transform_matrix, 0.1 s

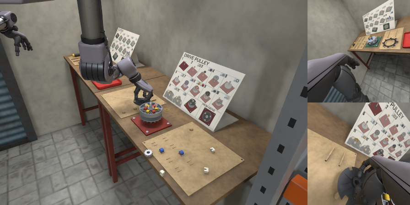R 393 -311 57, -11 12 -99, 30 -94 -15, 12, tips 14 26 109, 22 62 110, 5 45 63, -12 43 56, -28 40 51. L 592 425 260, 0 0 -100, -100 0 0, 96, tips 15 12 123, 26 -105 124, 5 -106 125, -16 -106 122, -40 -102 103. Base. Camera -541 -424 594, 86 5 -50, 6 -100 0
right matrix: 0.948 0.299 -0.106 0.393 0.310 -0.943 0.119 -0.311 -0.064 -0.146 -0.987 0.057; gripper: 0.012; thumb: 0.014 0.026 0.109; index: 0.022 0.062 0.110; middle: 0.005 0.045 0.063; ring: -0.012 0.043 0.056; little: -0.028 0.040 0.051
left matrix: 0.000 -1.000 0.000 0.592 -1.000 0.000 0.000 0.425 0.000 0.000 -1.000 0.260; gripper: 0.096; thumb: 0.015 0.012 0.123; index: 0.026 -0.105 0.124; middle: 0.005 -0.106 0.125; ring: -0.016 -0.106 0.122; little: -0.040 -0.102 0.103
base: 0.000 0.000 0.000

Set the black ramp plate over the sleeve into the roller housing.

right matrix: 0.938 0.333 -0.101 0.389 0.343 -0.933 0.107 -0.315 -0.058 -0.135 -0.989 0.098; gripper: 0.000; thumb: 0.018 0.040 0.103; index: 0.021 0.049 0.103; ring: -0.012 0.043 0.057; little: -0.028 0.041 0.051
